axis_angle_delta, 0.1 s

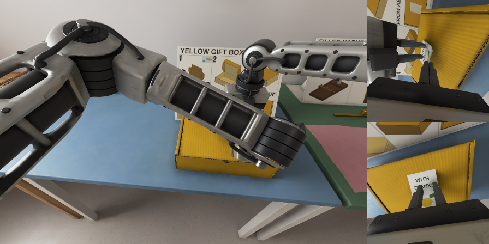R 484 -148 114, 0 2 -100, -6 -100 -2, 26. L 420 -130 133, 74 -4 -67, -67 4 -74, 0. Base. Head 3 43. Camera 123 4 440, 73 4 -68, 5 -100 0

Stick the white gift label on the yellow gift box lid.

right position: -0.3 1.0 -1.5; rotation: -0.97 0.24 -0.07 1.3
left position: -0.4 0.0 -1.5
base: 0.0 0.0 0.0
head: -0.1 0.0
